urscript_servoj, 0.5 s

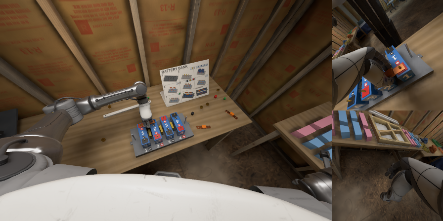R joints -47 50 15 140 23 -103 125, 184 -589 184, 9 9 -99, -35 -93 -12, 55, tips 13 15 134, 26 86 136, 7 86 135, -11 43 71. L joints 43 44 -56 106 96 -93 -92, 461 167 120, 0 0 -100, 91 41 0, 29, tips 15 -28 134, 26 -73 135, 7 -73 136, -11 -44 65. Torso joints 924. Base. Head 5 55. Camera 125 5 762, 57 5 -82, 9 -100 0
servoj([-0.8143, 0.8778, 0.2532, 2.4409, 0.4050, -1.8049, 2.1896]) # right
rq_move(120) # right
set_thumb([0.013, 0.015, 0.134]) # right
set_index([0.026, 0.086, 0.136]) # right
set_middle([0.007, 0.086, 0.135]) # right
set_ring([-0.011, 0.043, 0.071]) # right
servoj([0.7462, 0.7653, -0.9828, 1.8481, 1.6764, -1.6236, -1.6144]) # left
rq_move(184) # left
set_thumb([0.015, -0.028, 0.134]) # left
set_index([0.026, -0.073, 0.135]) # left
set_middle([0.007, -0.073, 0.136]) # left
set_ring([-0.011, -0.044, 0.065]) # left
set_torso([0.924])
set_base([0.000, 0.000, 0.0000])
set_head([0.0929, 0.9614])

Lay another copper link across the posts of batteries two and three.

servoj([-0.6749, 0.9392, 0.1236, 2.3984, 0.3759, -1.8128, 2.1608]) # right
rq_move(156) # right
set_thumb([0.014, 0.022, 0.134]) # right
set_index([0.026, 0.077, 0.136]) # right
set_middle([0.007, 0.077, 0.135]) # right
servoj([0.7394, 0.8439, -0.9144, 1.9094, 1.7402, -1.6068, -1.5266]) # left
set_ring([-0.011, -0.043, 0.071]) # left
set_base([0.000, 0.000, 0.0001])
set_head([0.0949, 0.9615])
